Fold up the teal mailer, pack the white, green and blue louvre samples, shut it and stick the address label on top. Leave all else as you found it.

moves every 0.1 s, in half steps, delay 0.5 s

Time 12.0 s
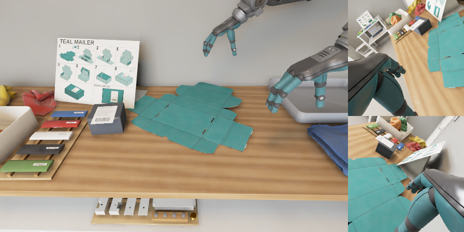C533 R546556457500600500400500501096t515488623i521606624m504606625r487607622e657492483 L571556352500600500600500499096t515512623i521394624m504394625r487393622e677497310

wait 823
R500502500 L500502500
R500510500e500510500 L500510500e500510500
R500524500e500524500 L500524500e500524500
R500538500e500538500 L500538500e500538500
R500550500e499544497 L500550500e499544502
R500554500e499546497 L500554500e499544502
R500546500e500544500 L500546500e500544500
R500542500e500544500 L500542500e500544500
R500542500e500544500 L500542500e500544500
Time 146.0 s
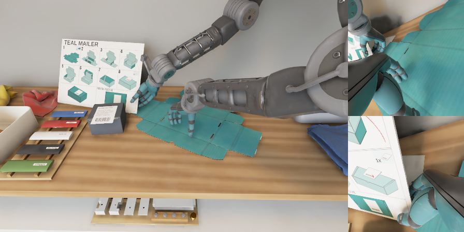C533 R454601439424561478519553583021t514529625i521564625m504565625r487565621e561520457 L507606397499600503549503413069t515495625i521411626m504410625r488410622e556518302

hold
hold
hold
hold
hold
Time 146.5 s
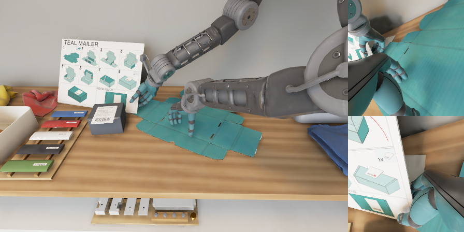C533 R454601439424561478519553583021t514529625i521564625m504565625r487565621e561520457 L507606397499600503549503413069t515495625i521411626m504410625r488410622e556518302

hold
hold
hold
hold
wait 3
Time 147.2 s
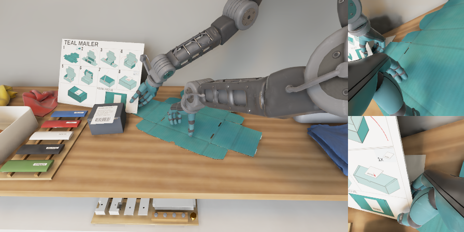C533 R454601439424561478519553583021t514529625i521564625m504565625r487565621e561520457 L507606397499600503549503413069t515495625i521411626m504410625r488410622e556518302

hold
hold
hold
hold
hold
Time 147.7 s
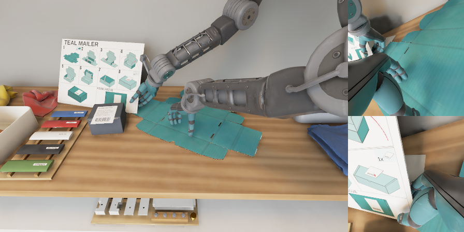C533 R454601439424561478519553583021t514529625i521564625m504565625r487565621e561520457 L507606397499600503549503413069t515495625i521411626m504410625r488410622e556518302

hold
hold
hold
hold
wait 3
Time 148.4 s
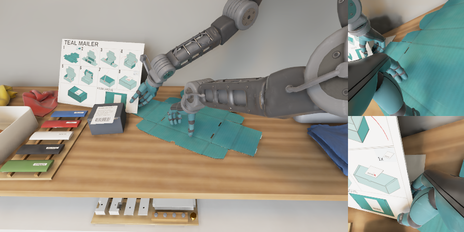C533 R454601439424561478519553583021t514529625i521564625m504565625r487565621e561520457 L507606397499600503549503413069t515495625i521411626m504410625r488410622e556518302

hold
hold
hold
hold
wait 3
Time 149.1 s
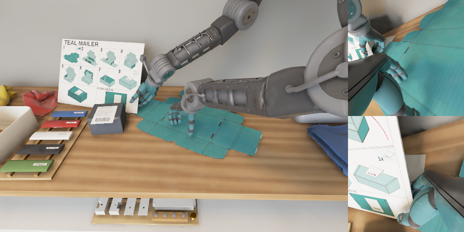C533 R454601439424561478519553583021t514529625i521564625m504565625r487565621e561520457 L507606397499600503549503413069t515495625i521411626m504410625r488410622e556518302

hold
hold
hold
hold
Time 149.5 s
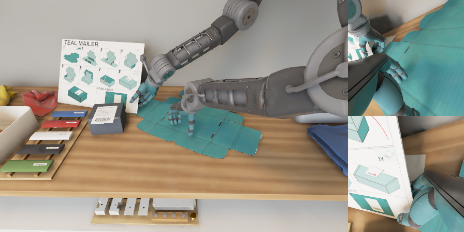C533 R454601439424561478519553583021t514529625i521564625m504565625r487565621e561520457 L507606397499600503549503413069t515495625i521411626m504410625r488410622e556518302

hold
hold
hold
hold
hold
